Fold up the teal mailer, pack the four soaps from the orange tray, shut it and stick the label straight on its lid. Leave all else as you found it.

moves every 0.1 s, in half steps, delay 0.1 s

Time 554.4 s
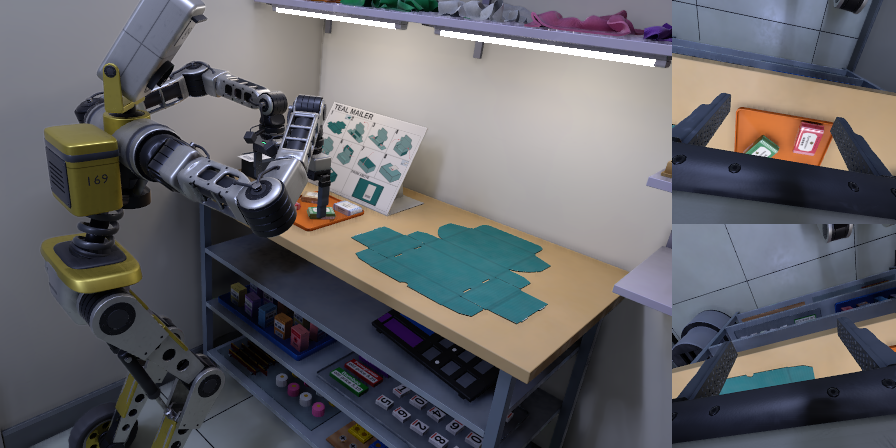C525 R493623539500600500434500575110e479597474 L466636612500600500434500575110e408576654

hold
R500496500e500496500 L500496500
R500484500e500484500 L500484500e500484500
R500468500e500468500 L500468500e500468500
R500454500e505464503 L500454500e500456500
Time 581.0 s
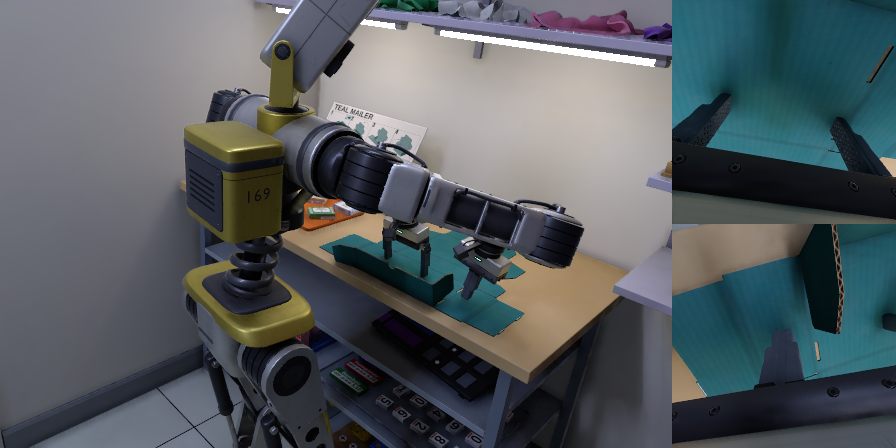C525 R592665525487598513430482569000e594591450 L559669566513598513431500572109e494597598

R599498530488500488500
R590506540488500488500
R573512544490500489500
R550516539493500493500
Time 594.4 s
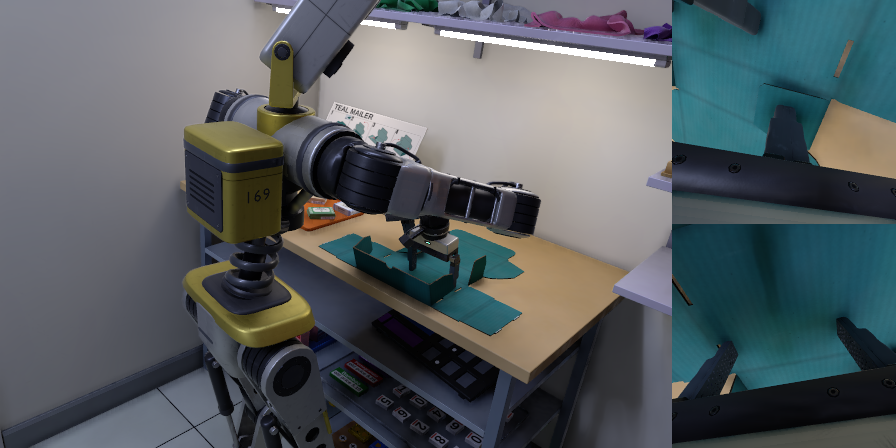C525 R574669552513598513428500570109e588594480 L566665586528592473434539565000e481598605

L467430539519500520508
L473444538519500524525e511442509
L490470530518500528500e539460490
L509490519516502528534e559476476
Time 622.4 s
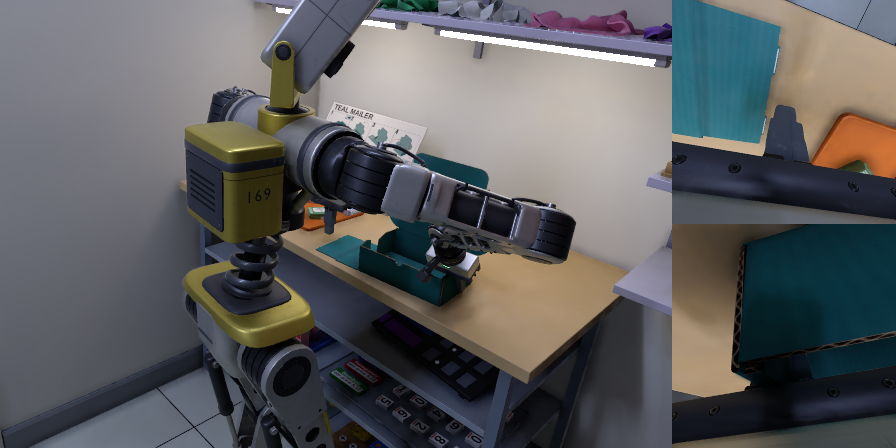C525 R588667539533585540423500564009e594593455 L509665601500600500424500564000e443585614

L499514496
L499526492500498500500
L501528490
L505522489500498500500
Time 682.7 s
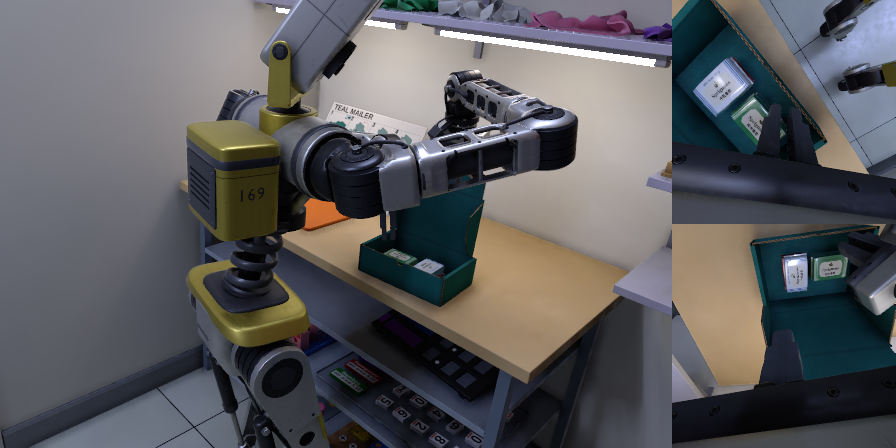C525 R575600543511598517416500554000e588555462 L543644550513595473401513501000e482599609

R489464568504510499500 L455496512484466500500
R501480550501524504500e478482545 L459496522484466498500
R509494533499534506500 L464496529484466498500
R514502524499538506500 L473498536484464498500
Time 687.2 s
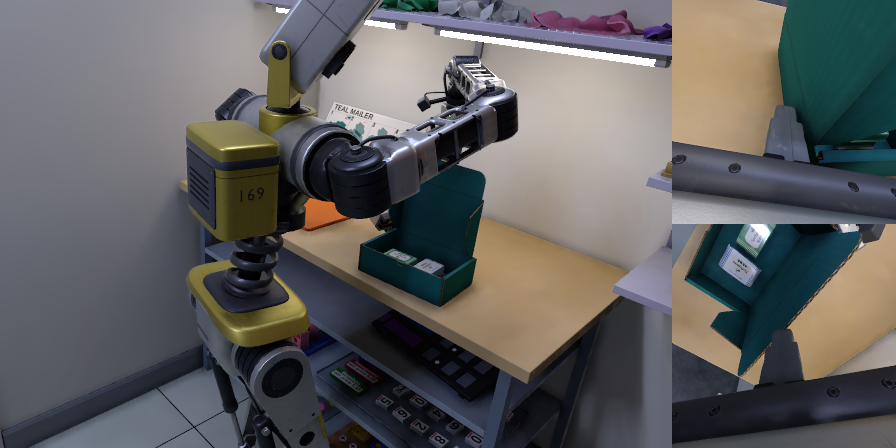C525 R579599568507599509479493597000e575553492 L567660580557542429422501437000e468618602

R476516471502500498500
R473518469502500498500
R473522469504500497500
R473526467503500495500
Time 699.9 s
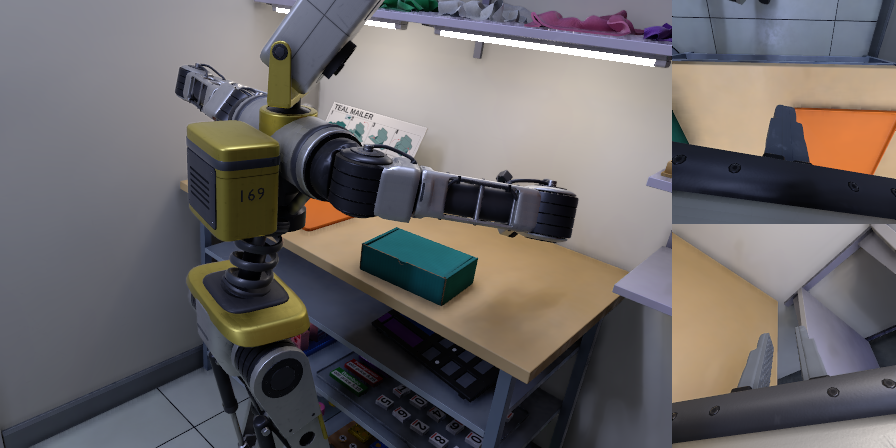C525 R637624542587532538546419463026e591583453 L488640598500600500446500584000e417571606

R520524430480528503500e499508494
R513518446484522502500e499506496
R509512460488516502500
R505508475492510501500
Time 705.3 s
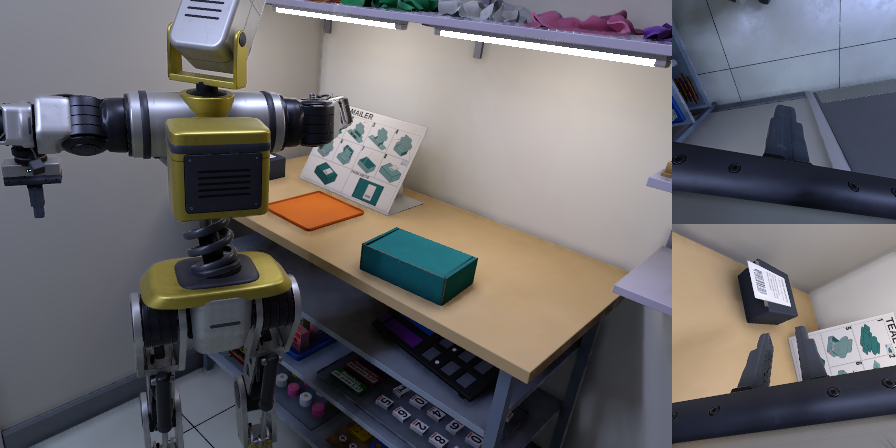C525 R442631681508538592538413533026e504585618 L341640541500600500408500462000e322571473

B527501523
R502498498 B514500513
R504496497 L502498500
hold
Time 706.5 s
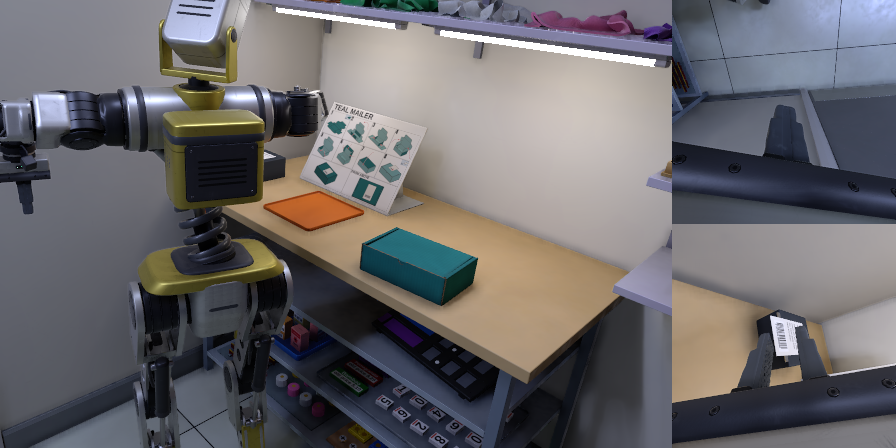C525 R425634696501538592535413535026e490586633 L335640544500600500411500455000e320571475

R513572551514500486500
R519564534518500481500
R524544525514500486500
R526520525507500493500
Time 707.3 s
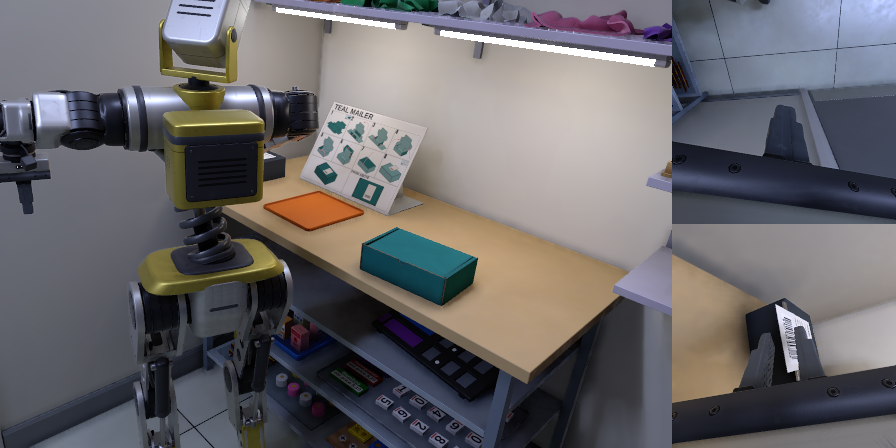C525 R433651712506526596524406524012e483597630 L335640544500600500411500455000e320571475

R500494500
hold
hold
R500500500500500500488
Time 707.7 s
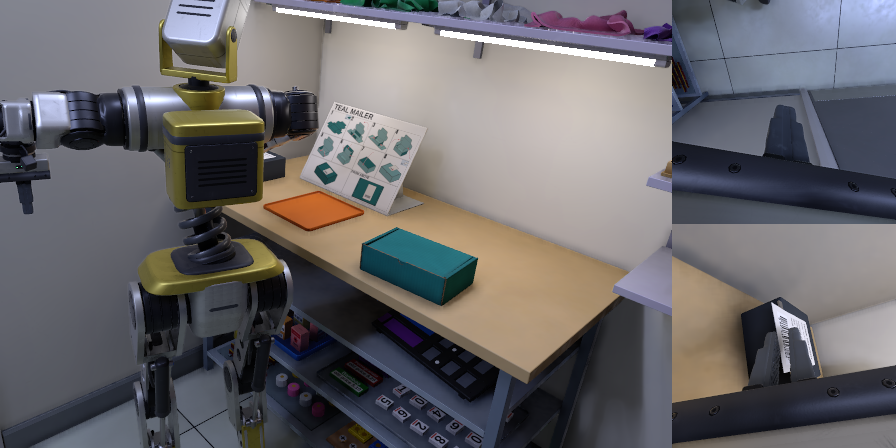C525 R434650713506526596525406524012e483597630 L335640544500600500411500455000e320571475

hold
hold
R498510498
hold
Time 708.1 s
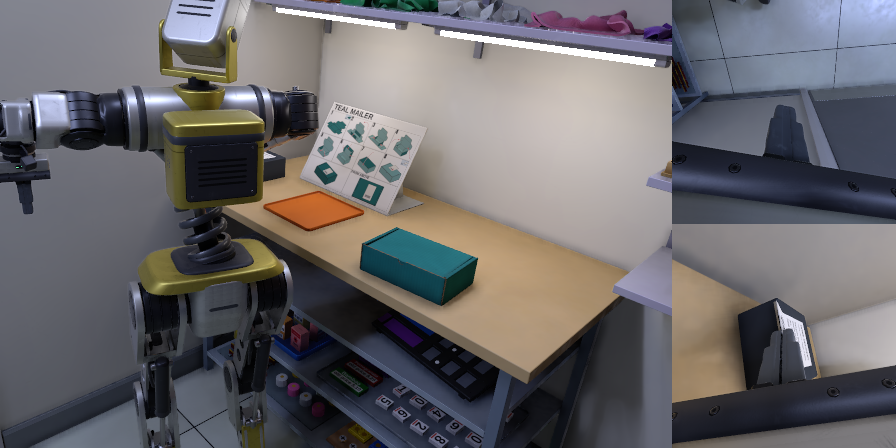C525 R434649713507525596524406523000e484596630 L335640544500600500411500455000e320571475

R498508498
R498506498
hold
R498504498
hold
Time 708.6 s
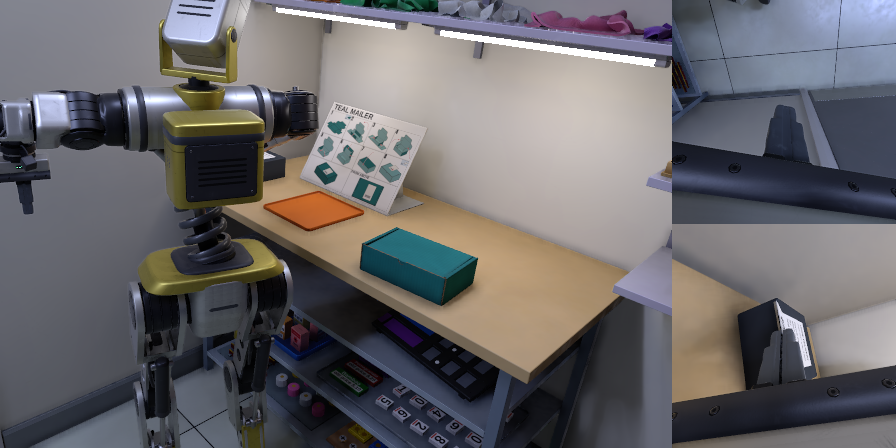C525 R434649713507525596524406523000e483596630 L335640544500600500411500455000e320571475

hold
R498478498 L508498513500492498500
R497450496496498503500 L518498528499480496510
R495420491498492502500 L526496543499472494506
R496416482500486502500 L534496552499466492505
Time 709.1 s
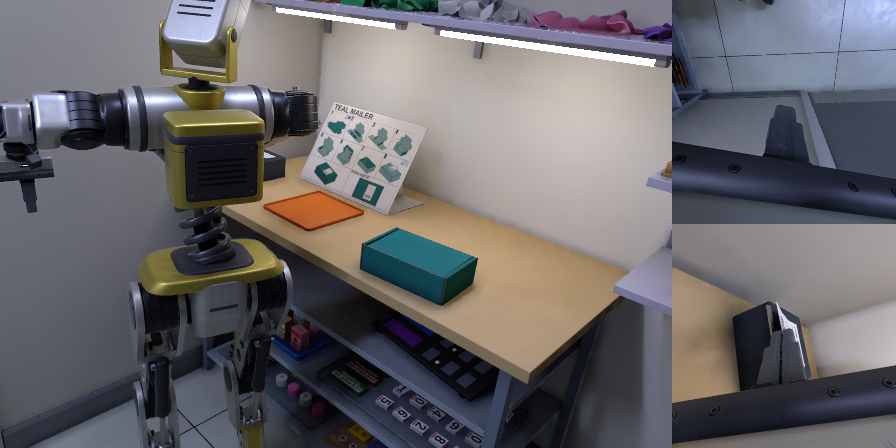C525 R434644713506527596524406525000e486593631 L336640547502600500414501449003e319574478

R490442471500476502500 L536496557499462492500
R484476460500466500500 L536494557499462492500
R481492452500462500500 L536494556499462492500
R481496450500462500500 L536494556499462492504
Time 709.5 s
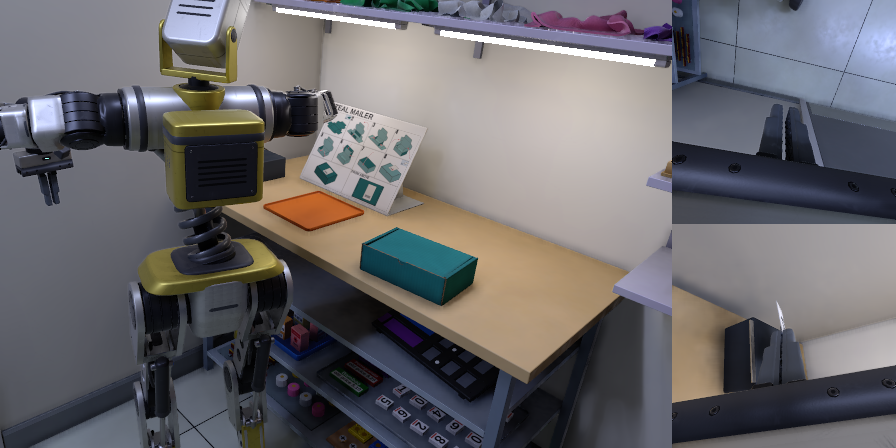C525 R432632707489527596521406529000e498585632 L344639559507600500431505428005e315583491

R481494450500462500500e549484489 L534496556501462494500
R481494450500462500500e547484487 L534496558501462494500
R481496450500462500500e544490486 L536496556499462492500
R483496448502462502500e544494484 L536494556499462492504
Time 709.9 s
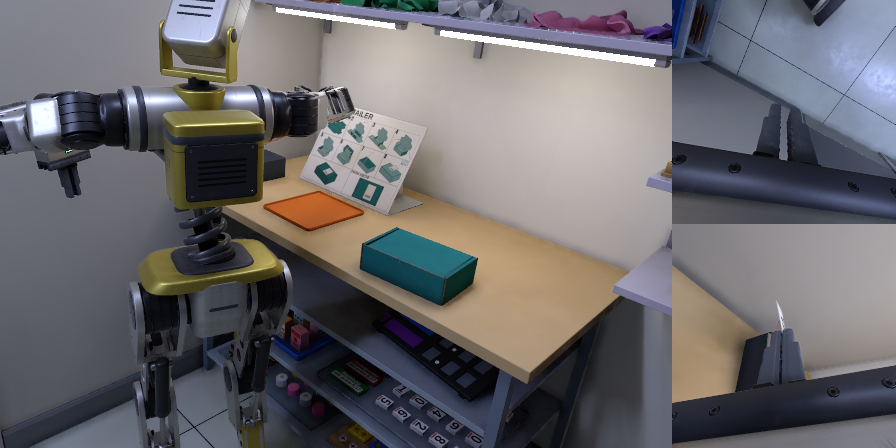C525 R428631696463527589512406533000e509582630 L351638571512599503453508412009e314591504

R483496448502462502500 L536496557499462492500
R483494448500462500500 L534494558501462492500
R483496448500462500500 L534494558501462492500
R484494446500460500500 L534494558499462492503
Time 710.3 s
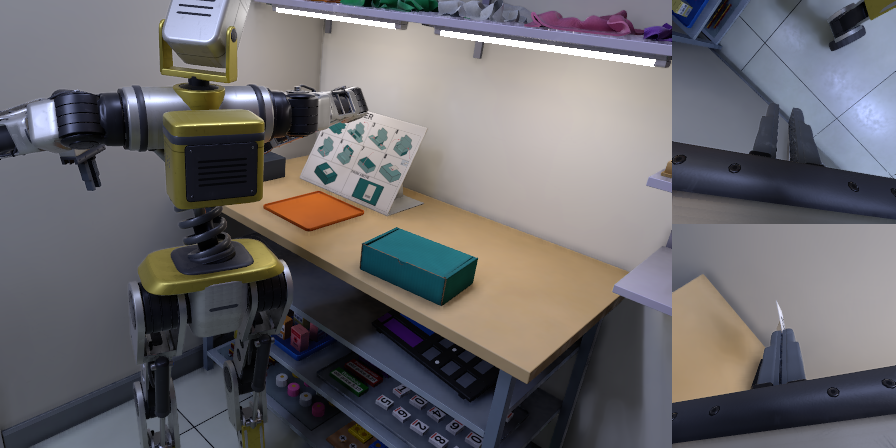C525 R424630685440526576503406535000e518581626 L359637583517598506480509402013e316596517

R484496444500460500500 L534496558499462492500
R484494446500462500500 L534496556501462492500
R484494444500462502500 L534496556501462492500
R484494446500462502500 L534494554499464494504
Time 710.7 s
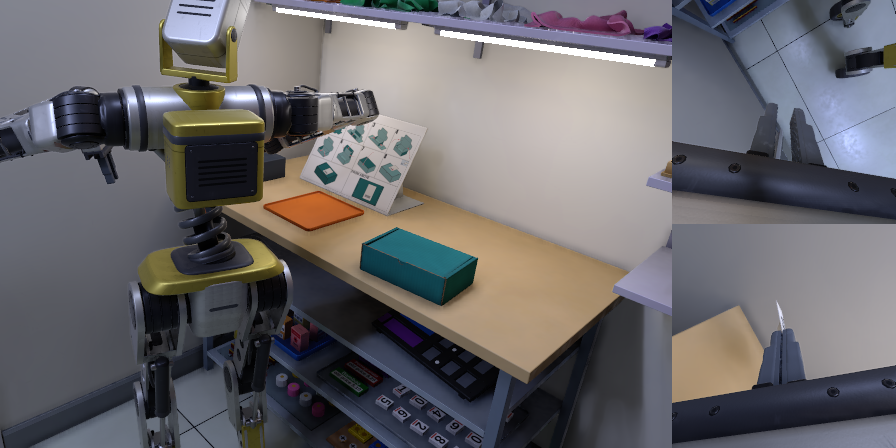C525 R420629673421526556493406534000e525582622 L366635595520597511509509401016e319599529

R488498457500470500500 L527496545499472494500
R492498469500480500500 L517496532501480496500
R490496475500484500500 L511498523502486498500
R493496477500484500500e512566470 L513498520500486498500
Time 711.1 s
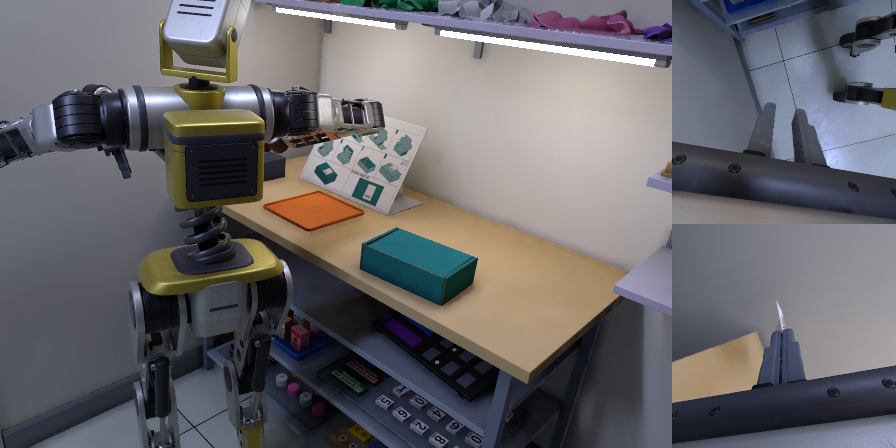C525 R418628664411526537486406532000e530588618 L371635605522596515530508405020e323601537

R495498478500484500500e509578464 L516498524499484496500
R496496468502478500500e503574463 L521496537499476494503
R491494453502468500500e496558472 L527494549501468494504
R490492445500462502500e494540483 L532494556501464492500
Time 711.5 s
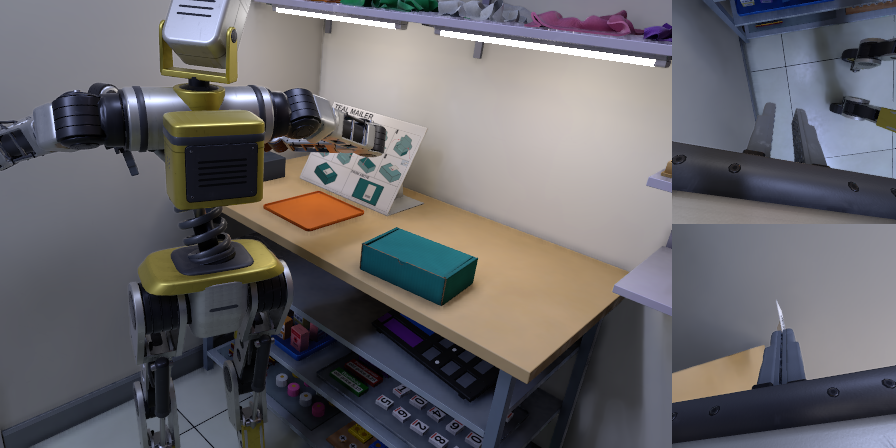C525 R417627658407526525481406530000e531602611 L375634610522596517543506410021e326602542

R488492443501462504500 L534496558499462492500
R489492451500468502500 L534494558499462492500
R493494463500476500500 L532494556499464494503
R497496480500486500500 L527496549501468494500
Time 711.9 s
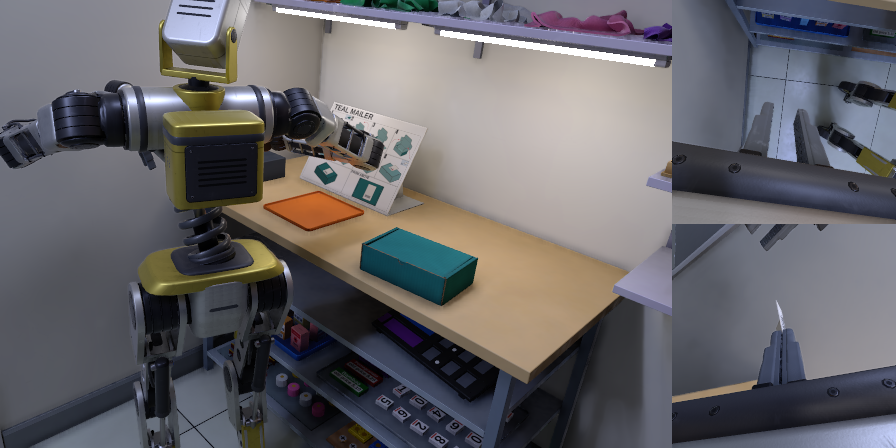C525 R415626647403525500475406524000e529609609 L382633623522595523566502425024e333603552

R499500492500494500500 L521496537501476496500
L513498520500486498500
hold
hold
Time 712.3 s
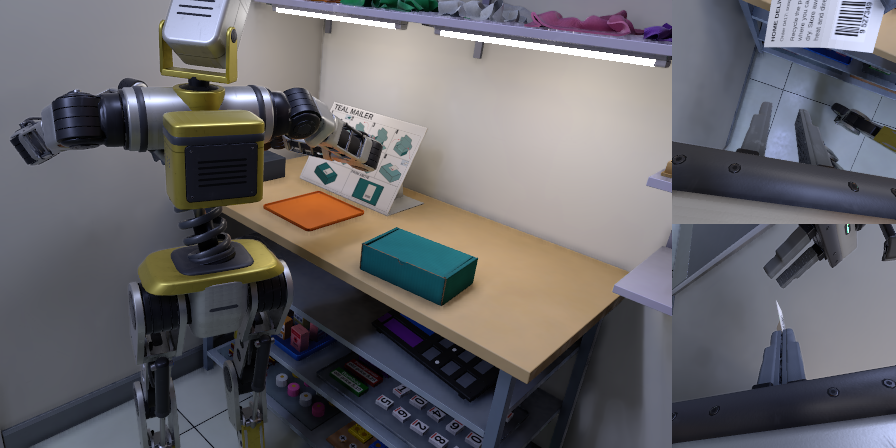C525 R414626644403525494474406522000e529609609 L387632631521594526578500438027e338602558

hold
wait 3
R502500500 L500500498
hold
hold
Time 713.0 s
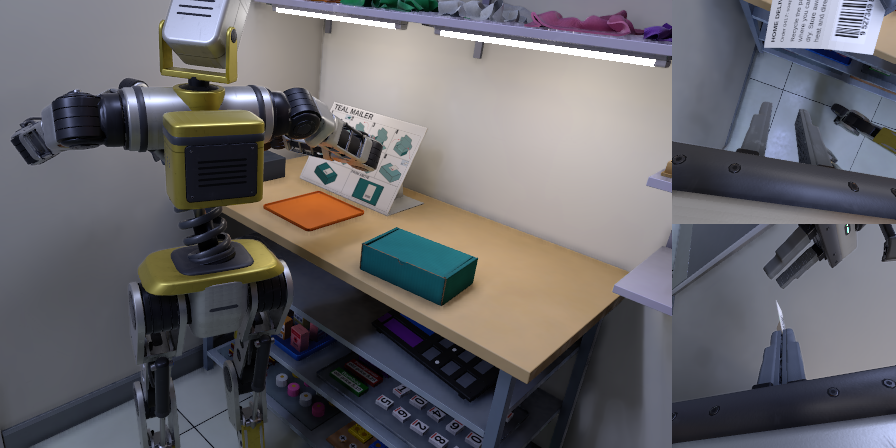C525 R414626644403525494474406522000e529609609 L387632630521594527578500438027e338602558

hold
R500502500 B499500499
B499500494
B500500488
B501500481
B500500474
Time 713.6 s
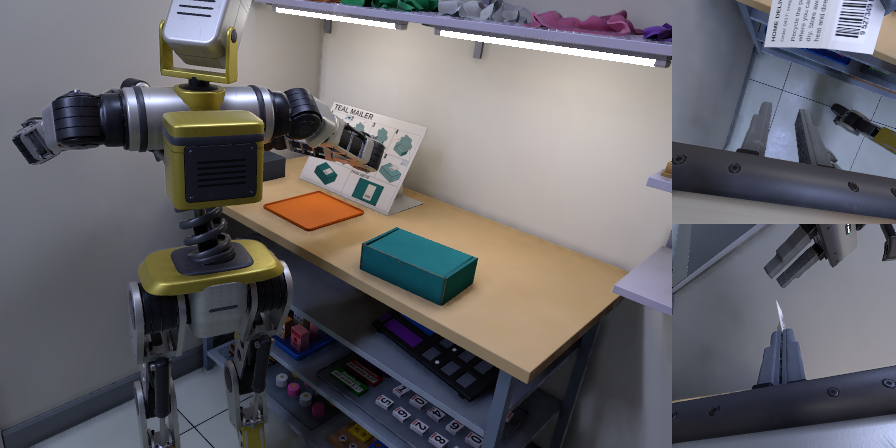C525 R417626644403525496474406522000e530609607 L389632631521594526577500437027e339602560

L502500500 B500500467
R502498500 B500500461
L502500502 B500500455
B500500449
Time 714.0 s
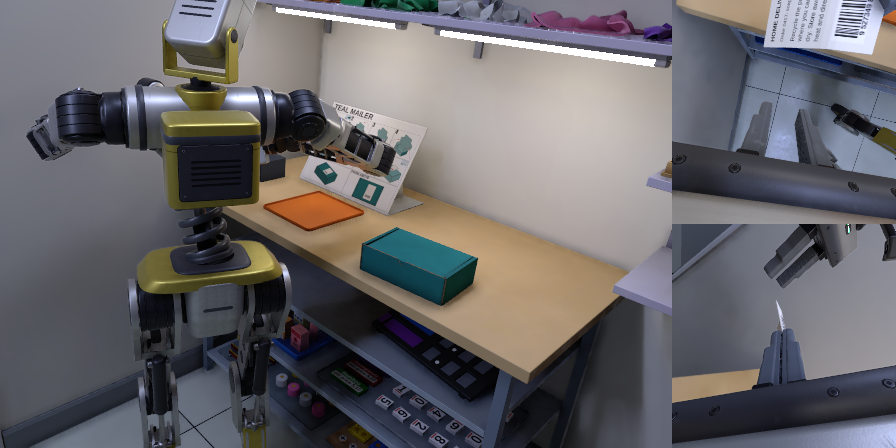C525 R428626646403525505476406525000e538609599 L399632636524594524571500430027e342602569

B500500443
R502500500 B500500438
B500500433
L502500500 B500500429
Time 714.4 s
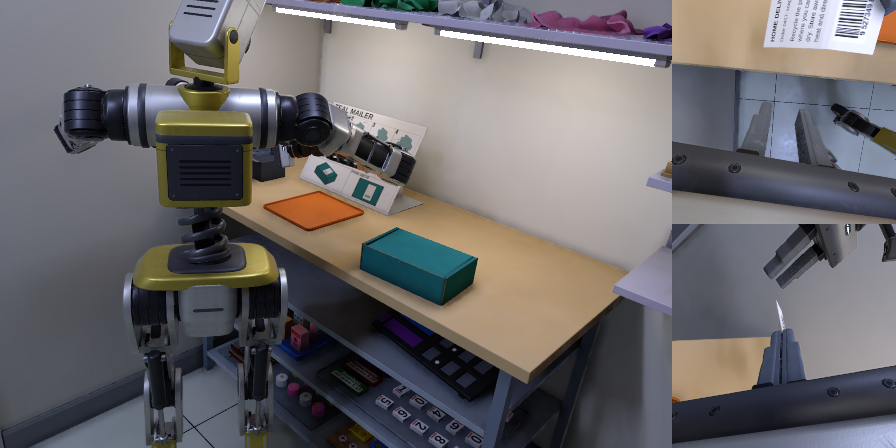C525 R449626647405525520481406528000e549609582 L418632641527594520559500419027e352602585

B500500425
B500500422
B500500420
B500500418
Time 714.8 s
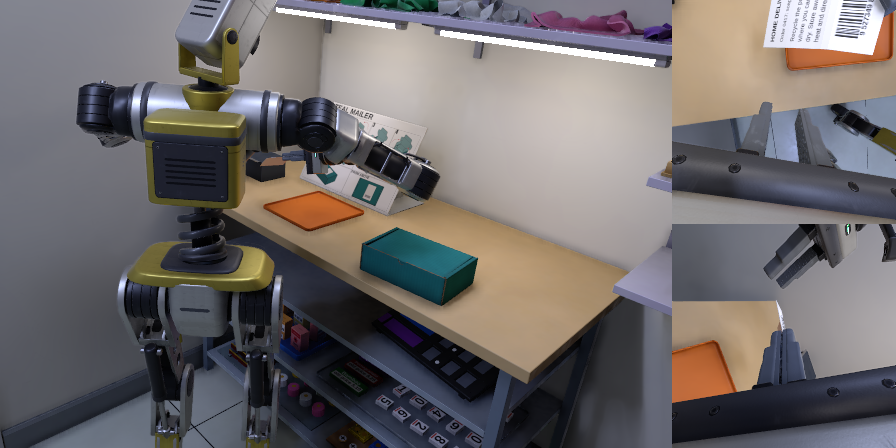C525 R476626642412525541487406532000e560609557 L445632644531594513539500408027e368602603

B500500415
B500500414
B500500414
L500500500500500498500 B500500414
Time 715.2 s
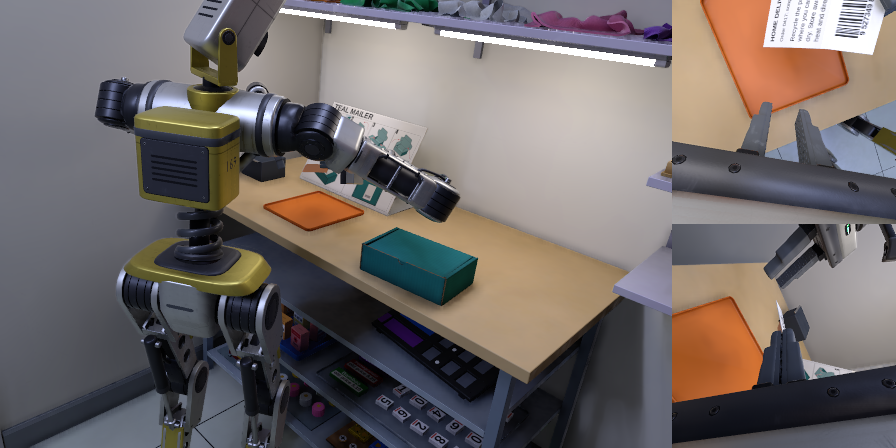C525 R504626630425525561496406534000e564609527 L475632639533594505515500401027e390602619

B500500414
B500500415
B500500417
B500500419
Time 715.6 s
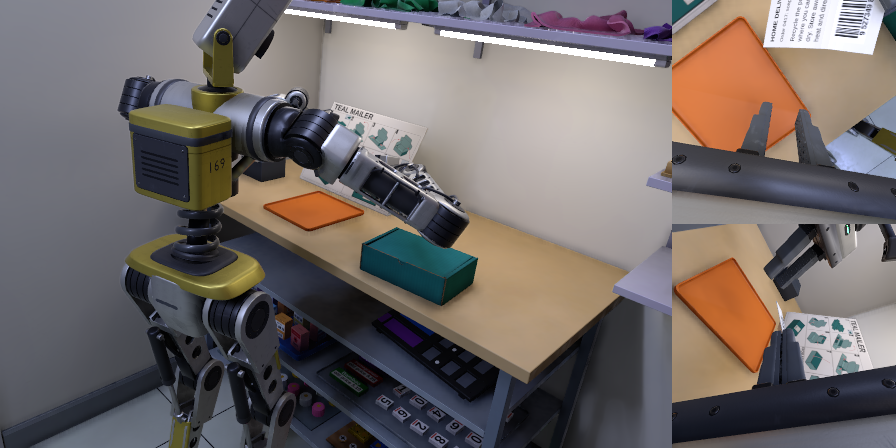C525 R529626611443525578504406534000e561609496 L503632627534594496490500401027e416602629

B500500422
B500500425
B500500429
B500500434
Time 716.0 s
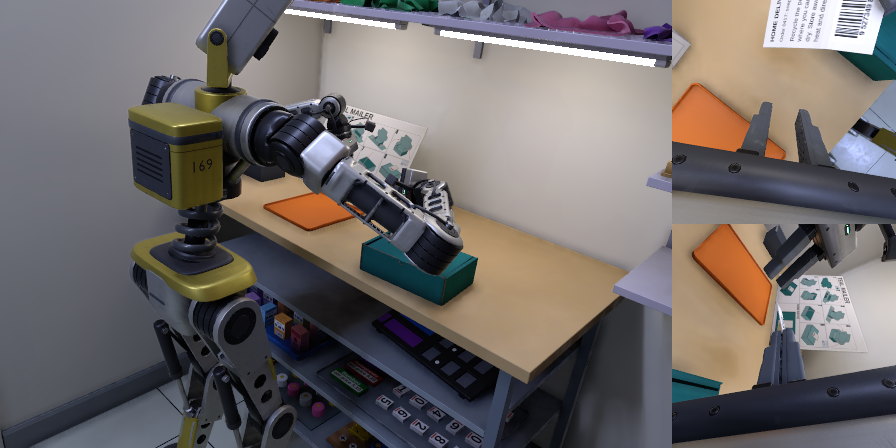C525 R547626588462525589512406532000e552609469 L526632610532594489467500406027e441602632

B500500438
L498500500 B500500443
B500500449
B500500455
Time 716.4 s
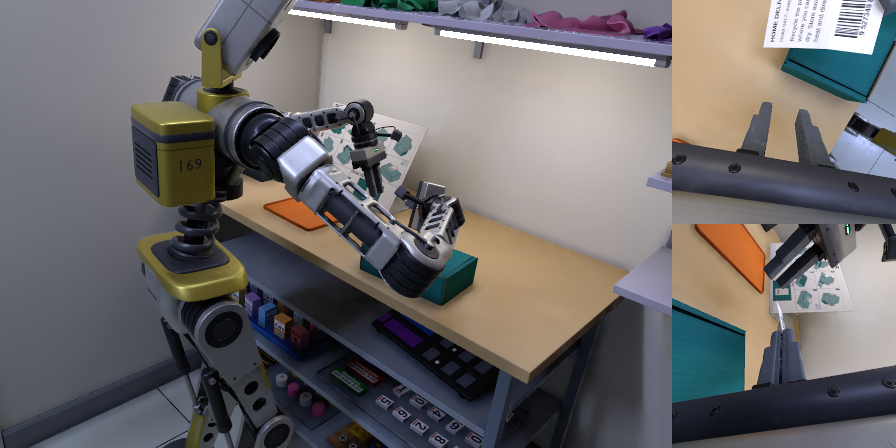C525 R557626567480525595518406529000e540609449 L540632593530594483450500413027e461602631

L500500502 B500500460
B500500467
R498500502 B500500474
B500500480
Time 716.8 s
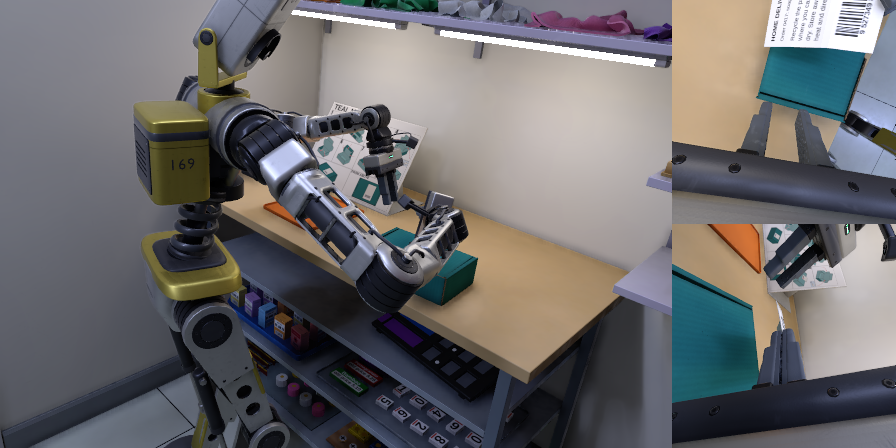C525 R562626553491525596521406527000e530609438 L548632580527594479440500420027e474603628

L498500502 B500500487
R500500502 B500500494
hold
hold
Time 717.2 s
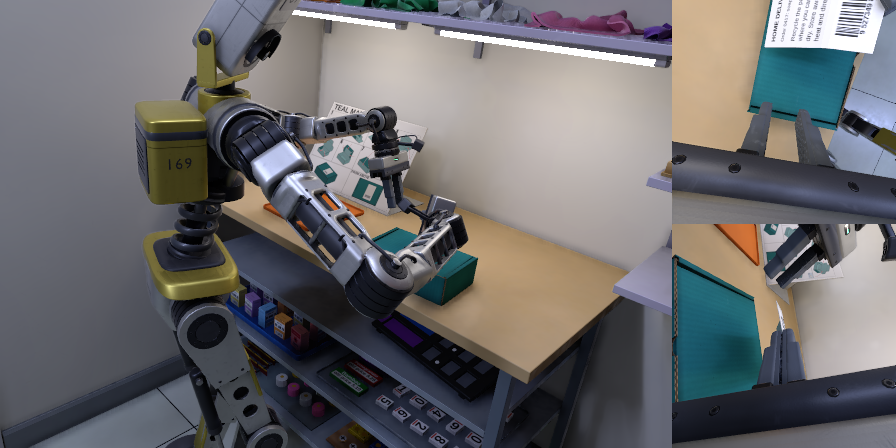C525 R563626548495525597522406526000e527609434 L550632576526594478437500423027e478603626

hold
R501524492500502500500 L518510483
R500548484498504498500 L537522464
R500560484 L557534446500502500500
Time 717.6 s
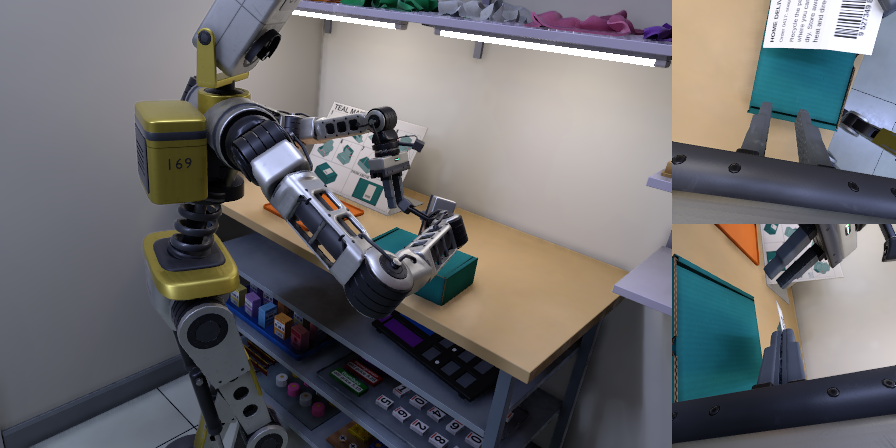C525 R563627548496526597522406526000e526610434 L551633575527594478437500423027e479603625

R500558488 L568538436
R497554490 L573542431
R492544489 L571544433502502498500
R490536489 L550546453
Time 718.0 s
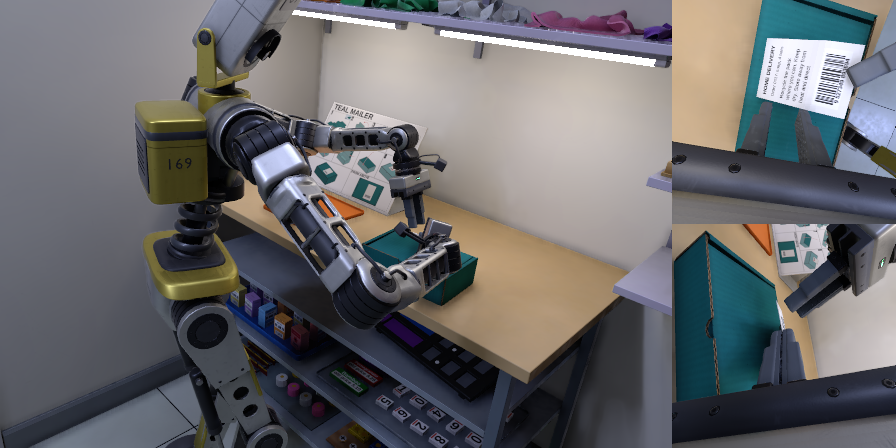C525 R563640545497526596522406526000e522615434 L565641562526594478436499423027e490602611

R493534491 L525548476
R493530495 L509542495
R495524497500500500510 L504528499
R496508499502500500509 L502518502
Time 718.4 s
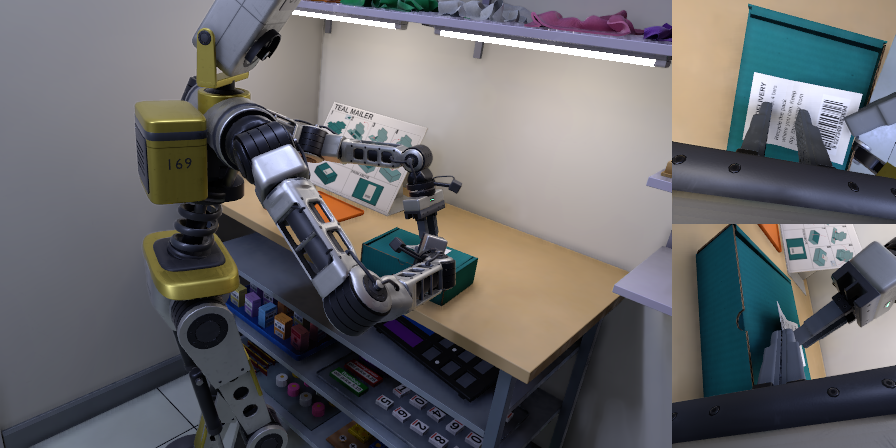C525 R561647543497527596522406527000e519618434 L572650556526594478435500424027e493603601

R498494500
hold
R500498498
R490498489
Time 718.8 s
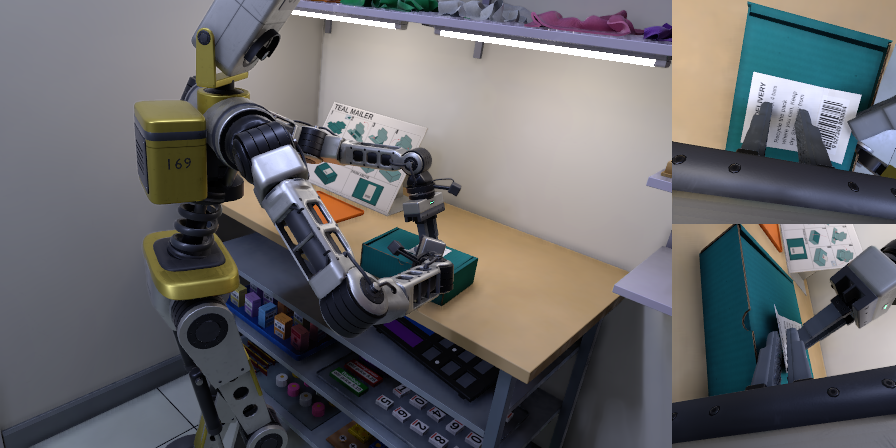C525 R561648543498526597522406526008e518619434 L572651556527594478435501424027e493604601

R483498480
R480498475e479494477
R484496474498500500505e479492477
R505486467493500505500
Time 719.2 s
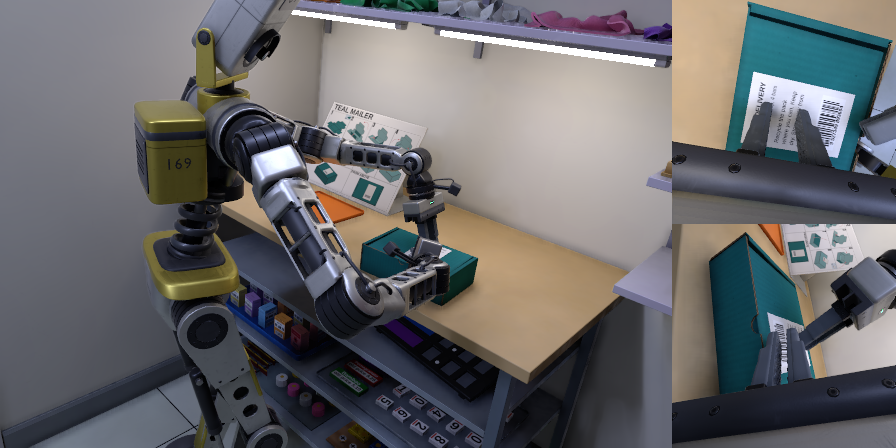C525 R558647539498526597522406526008e516617431 L572651556527594478435501424027e493604601

R531474461489500510511 L500506500
R551460448484500514500 L493494493
R562454439480500519504 L485480482
R556454442480500517500 L473484469
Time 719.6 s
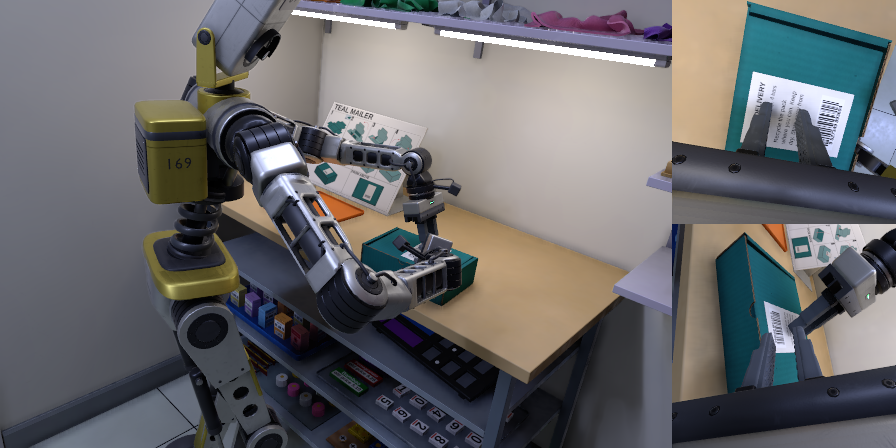C525 R562642531496533594528410533021e517610426 L571651555527594478435501424027e493604601

R542466456486500512500 L466500460
R525482474491500507500 L474518471
L490524489
L498516498
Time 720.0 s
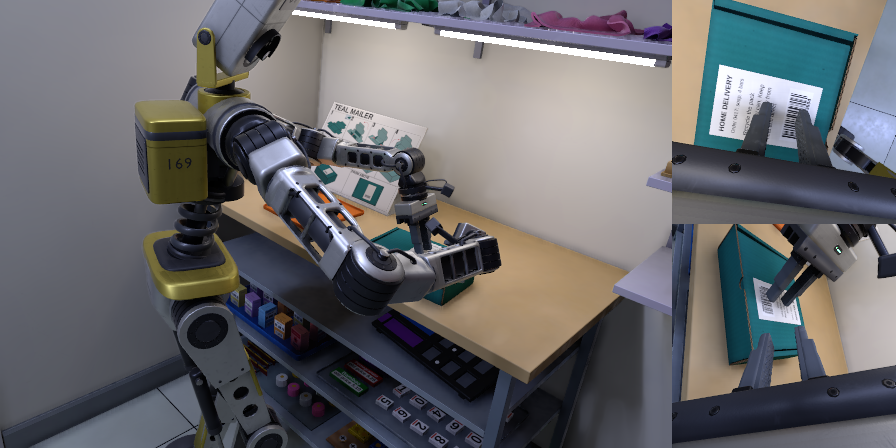C525 R572635521492543590536417543025e522602425 L566650549527594478435501424027e492606602

L500506502
L505492507
L514478516
L527482531
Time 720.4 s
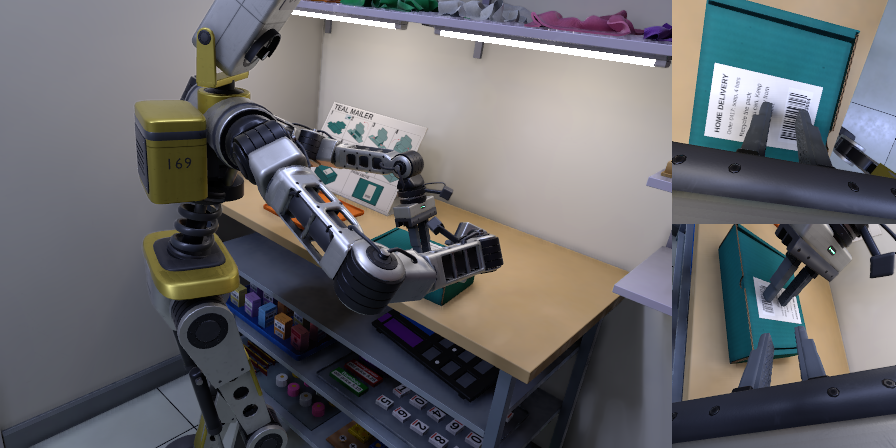C525 R572635521492543590536417543025e522602425 L566651549527594478435501424027e492606602

L534500540
L524518529
L512522510
L502516502
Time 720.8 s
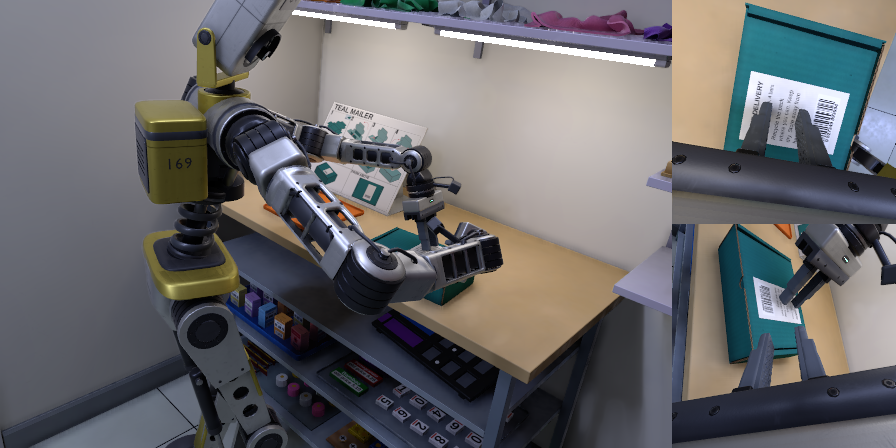C525 R572635521492543590536417543025e522602425 L572650555526594478435500424027e493603601

R500500500 L500508502
L498486502e500500502
L493460505500500502503e499492510
L470440518502500500500
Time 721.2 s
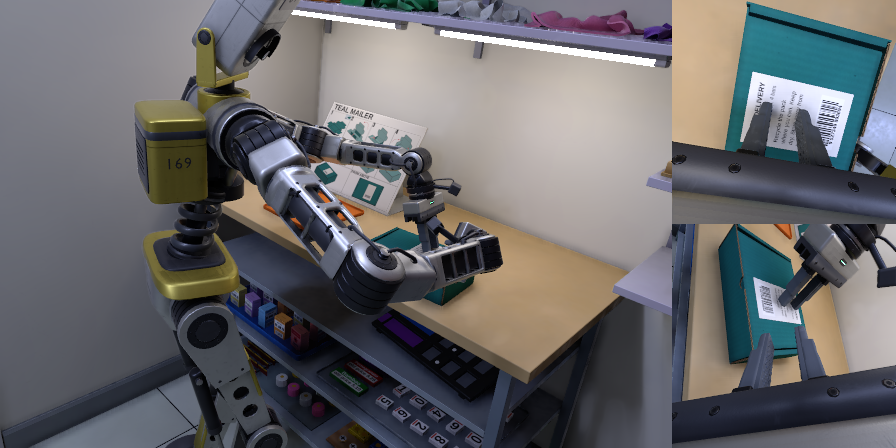C525 R572635521492543590536417543025e522602425 L572650556526594478435501424027e493603601

L444438534504500497504
L428446547503500495500
L420452552503500495504
L418456552506500497500
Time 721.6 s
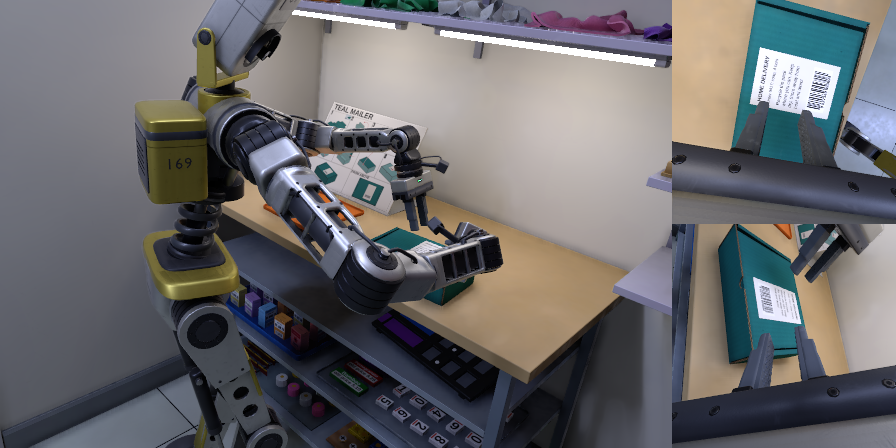C525 R572635521492543590536417543025e522602425 L562638562528594480435503424034e488602613

L420458550506500497500
L431464542504500497500
L448472532504500499500
L472486516
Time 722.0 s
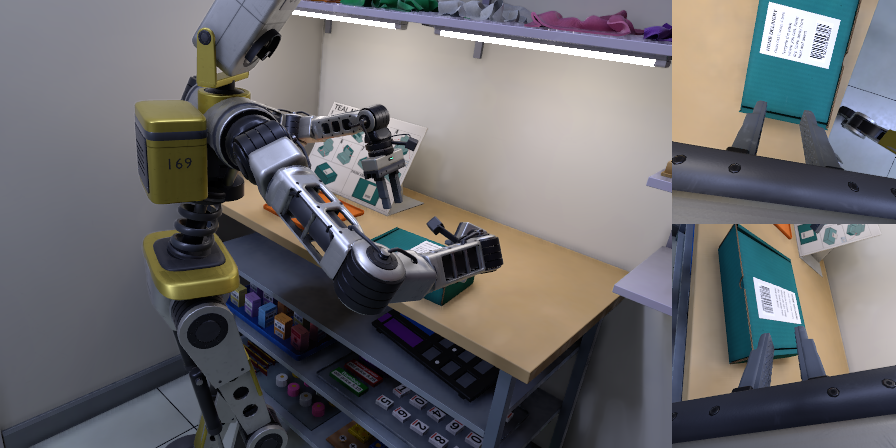C525 R572635521492543590536417543025e522602425 L546629572532593483436508424038e478601627

L491496505500500500503
hold
hold
hold
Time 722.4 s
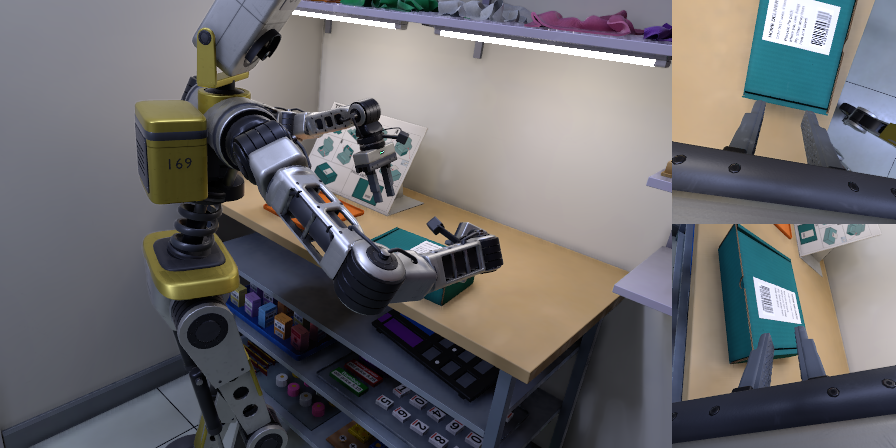C525 R572635521492543590536417543025e522602425 L542627574532593484436509424041e475601630

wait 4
L502498500
hold
L500500500
hold
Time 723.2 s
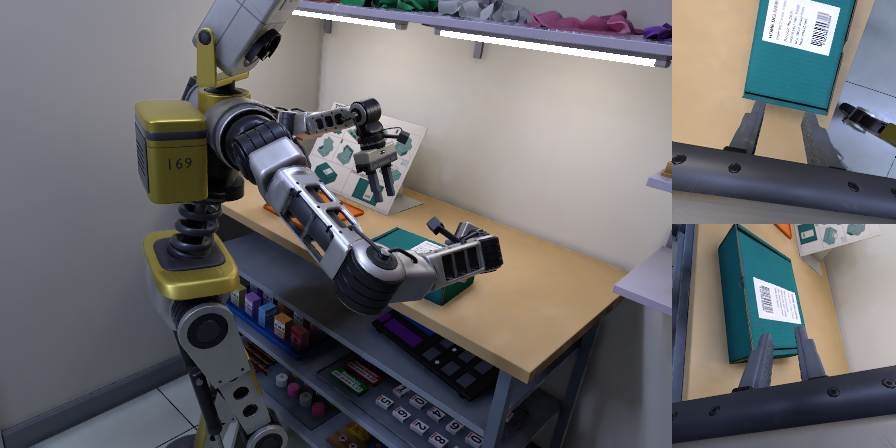C525 R572635521492543590536417543025e522602425 L542627574532593484436509424041e476601630

hold
hold
hold
hold
